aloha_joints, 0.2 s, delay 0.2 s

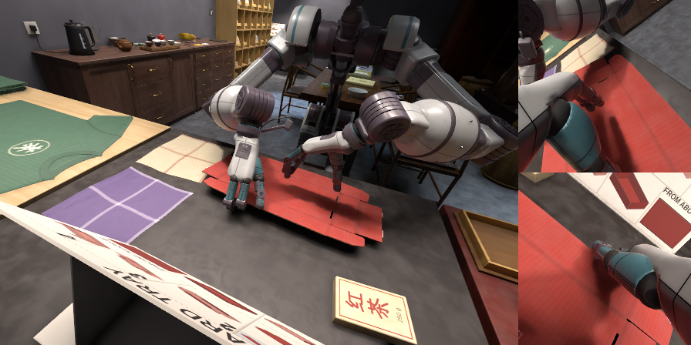R joints 76 29 -42 100 34 -92 38, 788 -113 835, -15 -1 -99, 99 8 -15, 0, tips 83 118 98, 33 101 130, 7 105 137. L joints 92 39 -61 101 94 -75 -41, 685 51 888, -1 1 -100, 7 100 1, 119, tips 21 14 152, 30 -128 154, 6 -130 154. Torso joints 396. Base. Camera 1273 85 1271, -78 -27 -56, -38 92 10
[1.601, 0.687, -1.071, 1.755, 1.638, -1.311, -0.712, 1.00, 0.021, 0.014, 0.152, 0.030, -0.128, 0.154, 0.006, -0.130, 0.154, 1.321, 0.506, -0.740, 1.752, 0.600, -1.601, 0.661, 0.00, 0.083, 0.118, 0.098, 0.033, 0.101, 0.130, 0.007, 0.105, 0.137, 0.396, 0.000, 0.000, 0.000]

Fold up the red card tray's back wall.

[1.612, 0.651, -1.064, 1.646, 1.645, -1.330, -0.788, 1.00, 0.021, 0.013, 0.152, 0.030, -0.129, 0.154, 0.006, -0.129, 0.154, 1.320, 0.507, -0.739, 1.752, 0.600, -1.600, 0.662, 0.00, 0.083, 0.118, 0.099, 0.033, 0.101, 0.130, 0.007, 0.105, 0.138, 0.396, 0.000, 0.000, 0.000]
